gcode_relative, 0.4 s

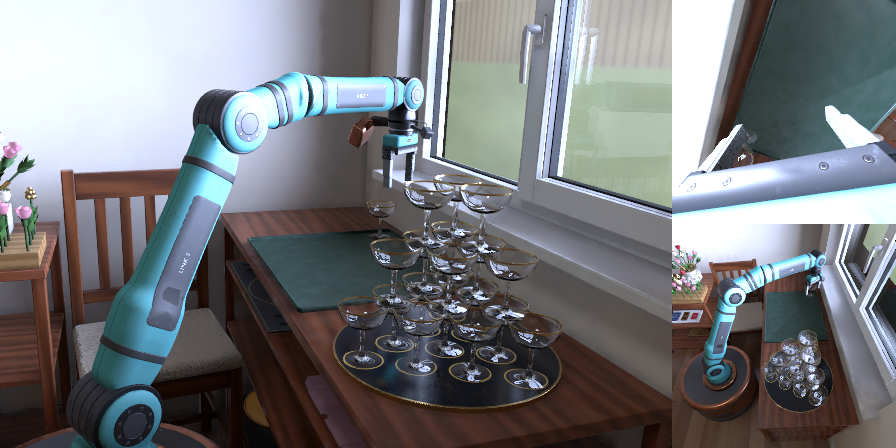R 447 730 985, 0 0 -100, -30 -95 0, 110. Base. Camera 743 -934 1295, -26 93 -25, 96 28 3

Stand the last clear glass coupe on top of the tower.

G91 G1 X-34.2 Y83.4 Z-33.7 A0.2 B0.3 C10.2 S110.0
